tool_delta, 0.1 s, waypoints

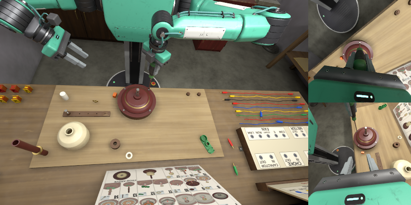R -218 434 422, 67 74 4, 7 -1 -100, 44. L 64 479 450, -1 100 -1, 72 0 -69, 29. Base. Camera 694, 13 86 50, 99 -15 0

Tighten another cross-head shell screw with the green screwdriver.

R500500500500500500500 L500501500500500443471 B500500500
